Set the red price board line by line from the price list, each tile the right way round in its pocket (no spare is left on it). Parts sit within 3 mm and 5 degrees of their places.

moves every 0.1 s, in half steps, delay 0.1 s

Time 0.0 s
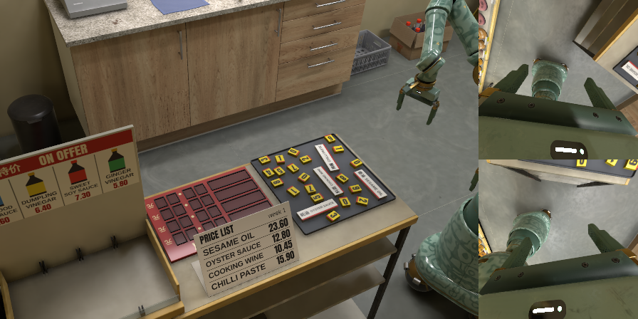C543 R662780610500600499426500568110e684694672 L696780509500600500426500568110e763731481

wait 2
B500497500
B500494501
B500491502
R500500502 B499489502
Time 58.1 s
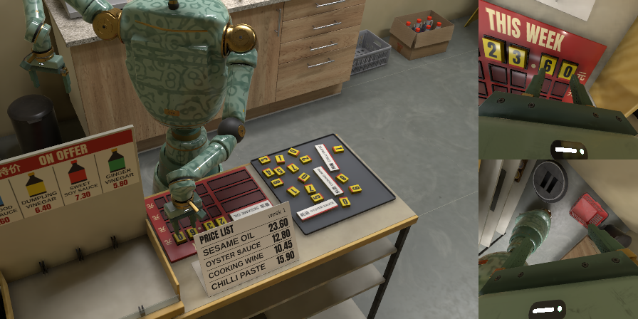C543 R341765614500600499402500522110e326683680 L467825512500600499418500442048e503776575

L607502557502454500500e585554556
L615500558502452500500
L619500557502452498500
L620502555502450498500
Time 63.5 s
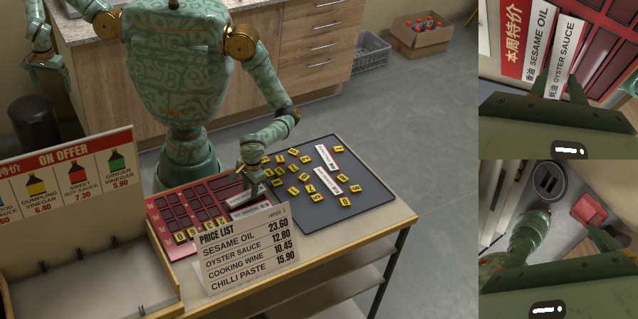C543 R341764614500600499402500522110e326683680 L514825552500600500450500586039e549788613

L498514502
L500512500
L500508500
L502504500
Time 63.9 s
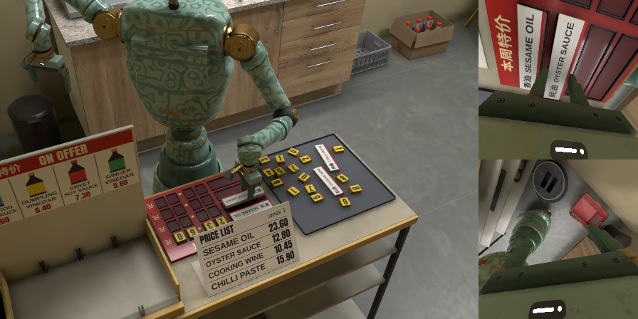C543 R341764614500600499402500522110e326683680 L513828552500600500454500589039e548789614

hold
hold
hold
L500506500
L502510500
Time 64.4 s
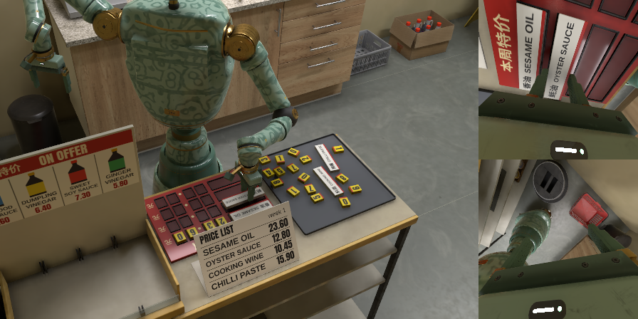C543 R341764614500600499402500522110e326683680 L514828552500600500454500589039e547789615

L502512502
L500512502
L500510500e489508507
L500508500500502500510
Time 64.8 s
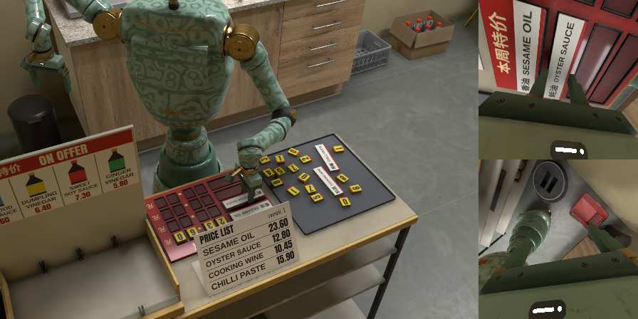C543 R341764614500600499402500522110e326683680 L514831552500600500454500589039e546790616

L500506500500502500505
L500504500500500500500
hold
L500496500
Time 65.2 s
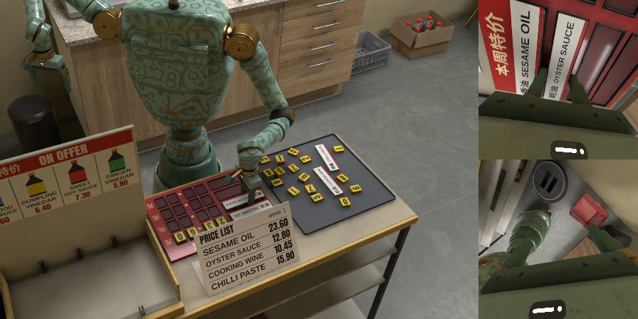C543 R341764614500600499402500522110e326683680 L514832552500600500454500589044e545791616

L500482502
L504468503
L520466505500496500500
L541472512500492500504
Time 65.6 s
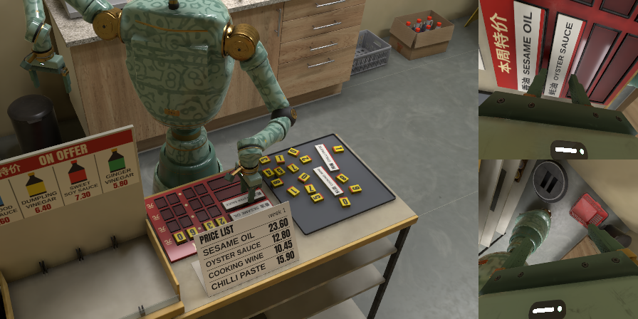C543 R341764614500600499402500522110e326683680 L514828552500600499454501589044e549788615

L566484519500488500500e536482531
L586494524500484500500e534486547
L597500527502482500500e533486553
L601500528502482500500e529484552
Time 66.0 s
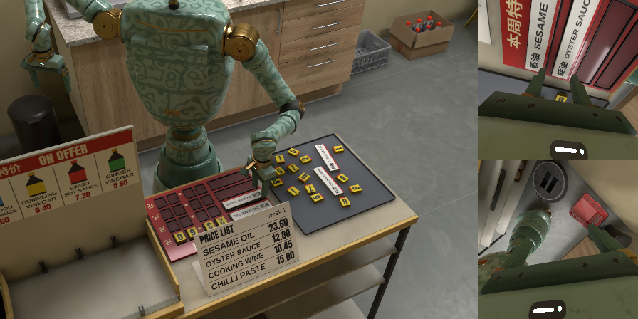C543 R341765614500600499402500522110e326683680 L530825557500600499445500584048e557785624

L597504527500482500500e519488551
L589508526500484498500e510494544
L572510522500488498500
L550510515500490498500
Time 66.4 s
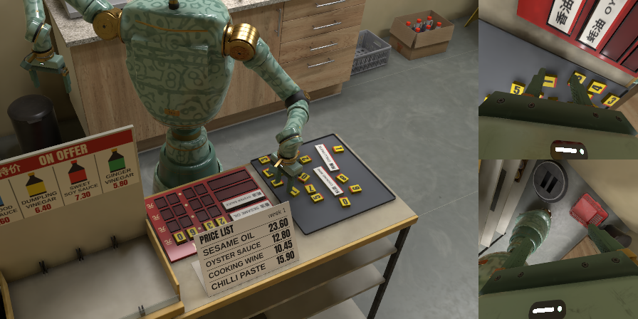C543 R341764614500600499402500522110e326683680 L550826562499600500435500576048e560783634

L525506505
L508502503
hold
L500498500
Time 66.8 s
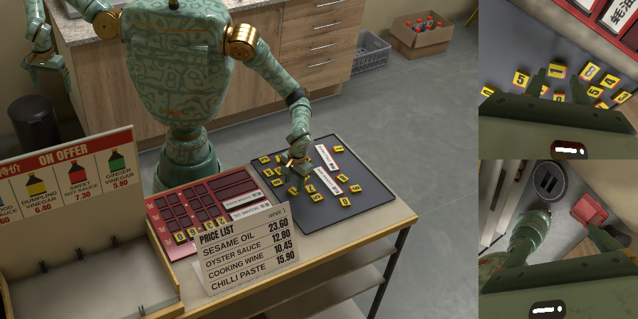C543 R341764614500600499402500522110e326683680 L555827564500600500433500574048e560783635

hold
hold
L502518500
L506532501
L504532503
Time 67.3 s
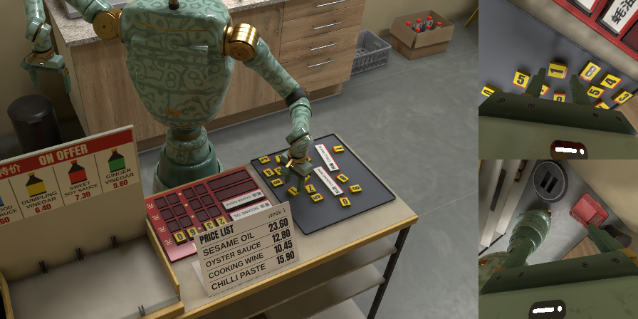C543 R341764614500600499402500522110e326683680 L556831563500600500433500574048e558784635

L502524502500500500460e481516504
L500514500500500500460
L500506500500500500461
hold
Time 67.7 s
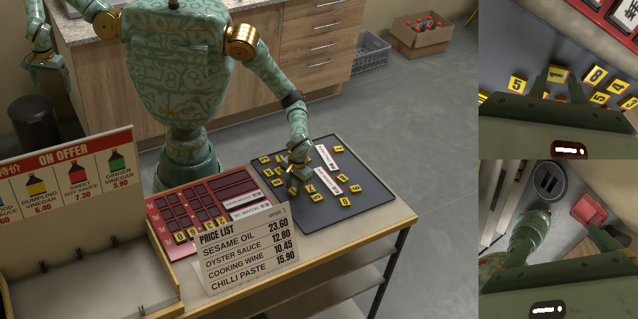C543 R341765614500600499402500522110e326683680 L556833564500600500433500574039e556786636

L500502500
L500486500
L496468499
L477460493
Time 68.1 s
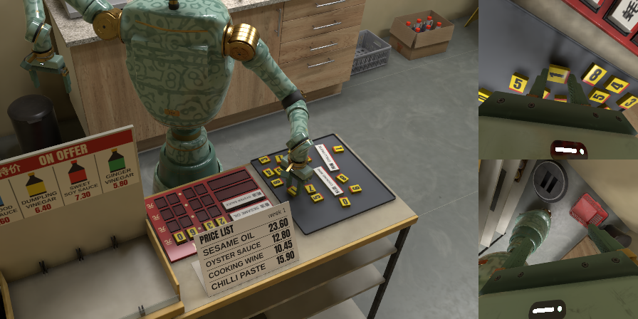C543 R341764614500600499402500522110e326683680 L555830563500600500433500574039e558785635

L454464484500504500500
L427478472500508500500e500498458
L406490463500510502500e485508446
L391496459500512502500e475512434
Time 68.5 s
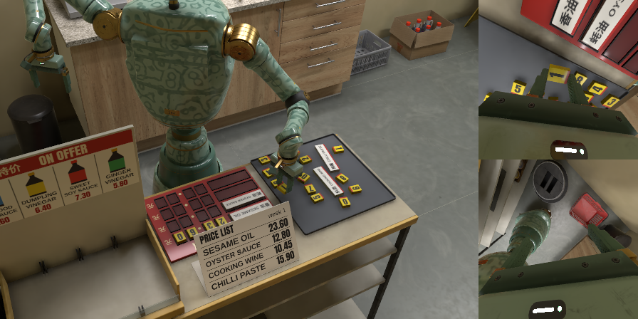C543 R341764614500600499402500522110e326683680 L541825558500600500436500577039e558784627

L385498458500512500500e463516428
L383500456500512502500e451518427
L383500456500514502500e441520427
L383500456500514502500e431518430
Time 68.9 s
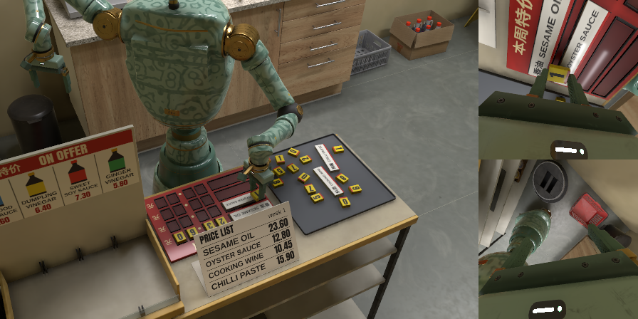C543 R341764614500600499402500522110e326683680 L516825549500600500444500583039e548787611

L383500458500512502500e422516433
L388498461498510502500e419512441
L400498464498510500500e424508449
L425502472500508500500e438504463
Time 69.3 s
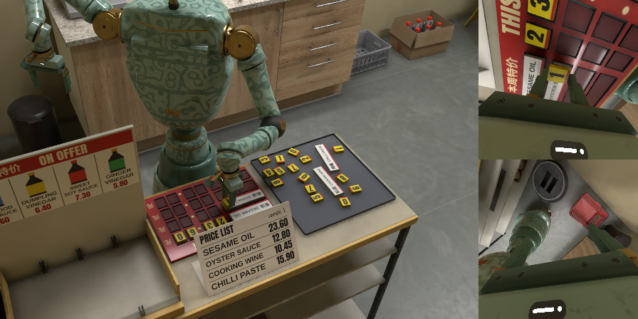C543 R341765614500600499402500522110e326683680 L492825540501600500451500587039e532789597

L450506481500506502500
L475510493
L492512499
L500512500
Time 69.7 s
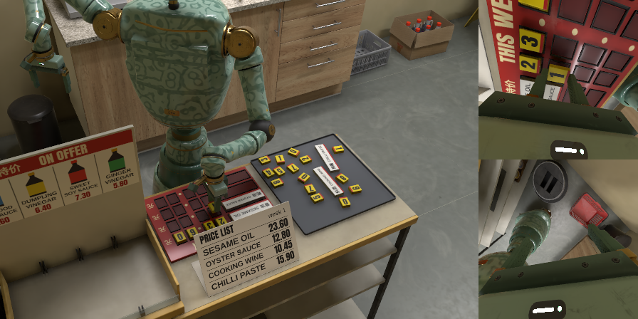C543 R341764614500600499402500522110e326683680 L485827537500600500454500589039e526790595

L502510500
hold
hold
hold
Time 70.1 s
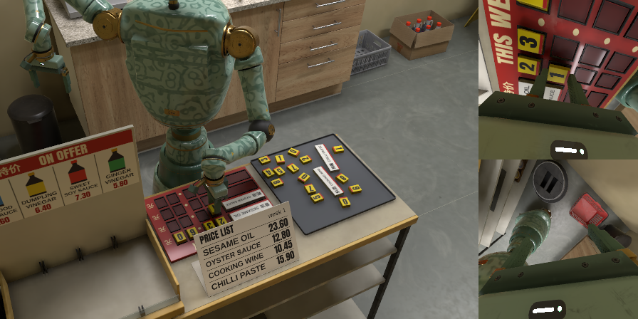C543 R341764614500600499402500522110e326683680 L486829537500600500454500589039e526790596

L500502502
L500506502500502500500
L500510500
L500512500
L500510500
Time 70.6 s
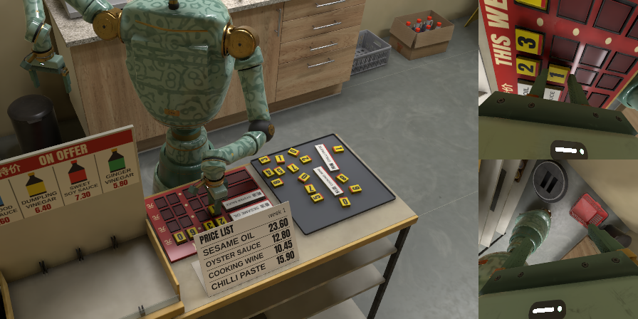C543 R341764614500600499402500522110e326683680 L486831537500600500454500589039e525791596

L500506500500500500510
L500502500500500500505
hold
hold
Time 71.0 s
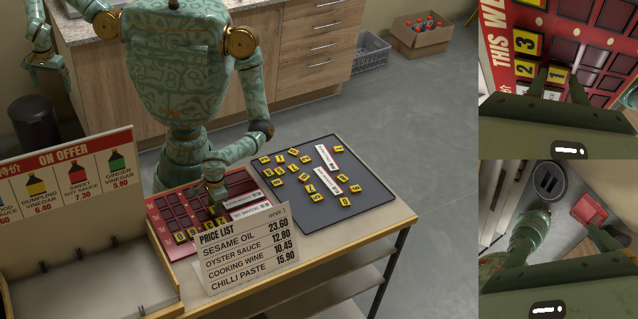C543 R341765614500600499402500522110e326683680 L485832537500600500454500589044e525791596

L502496502
L502482500
L504468503500502500500
L518462515500510500500
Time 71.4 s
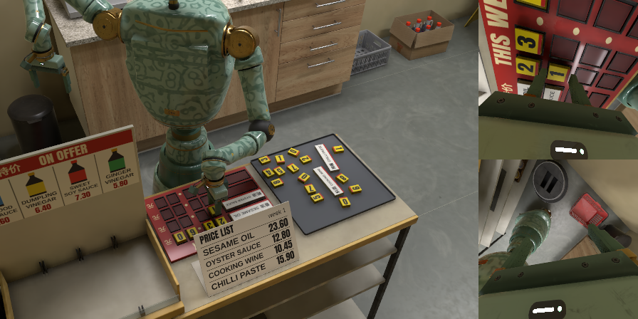C543 R341764614500600499402500522110e326683680 L486828538500600500455500589044e526790596

L540462532500520500504e572476504
L568456552500534500500e617452512
L588452568500544500500
L600468578502550500500
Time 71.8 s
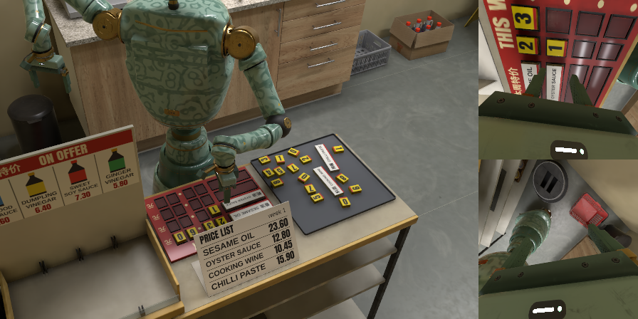C543 R341764614500600499402500522110e326683680 L499819548500600499476501597048e547782599

L604488581502552500500e592472591
L606498581502554500500e576476607
L608500581502556498500e561476617
L608500579502554498500e542478625
